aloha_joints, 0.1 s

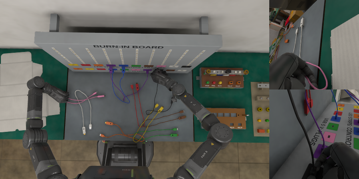R joints 65 49 -99 81 -22 5 26, 584 -221 77, 81 -3 -58, -1 100 -7, 5, tips 21 32 106, 18 59 107, 6 45 62, -10 43 56, -22 42 51. L joints 37 38 -29 48 82 -102 -155, 426 365 4, 22 -27 -94, 77 64 0, 0, tips 16 -42 107, 19 -51 108, 7 -45 63, -10 -43 56, -22 -42 51. Torso joints 382. Base. Camera 308 -67 1275, 13 -1 -99, 1 -100 1
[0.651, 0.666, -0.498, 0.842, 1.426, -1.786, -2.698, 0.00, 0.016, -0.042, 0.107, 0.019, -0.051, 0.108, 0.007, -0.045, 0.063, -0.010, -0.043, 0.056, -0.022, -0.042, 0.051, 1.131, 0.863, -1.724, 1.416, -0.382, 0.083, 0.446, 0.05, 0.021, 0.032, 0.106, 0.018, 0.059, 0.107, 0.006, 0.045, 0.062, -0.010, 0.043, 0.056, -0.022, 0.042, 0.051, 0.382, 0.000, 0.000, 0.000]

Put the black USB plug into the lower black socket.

[0.655, 0.664, -0.500, 0.835, 1.425, -1.787, -2.701, 0.00, 0.020, -0.055, 0.098, 0.023, -0.038, 0.099, 0.007, -0.045, 0.063, -0.010, -0.043, 0.056, -0.021, -0.041, 0.052, 0.987, 0.859, -1.541, 1.400, -0.421, 0.083, 0.342, 0.00, 0.020, 0.050, 0.096, 0.022, 0.042, 0.097, 0.006, 0.046, 0.063, -0.010, 0.044, 0.056, -0.021, 0.042, 0.051, 0.382, 0.000, 0.000, 0.000]
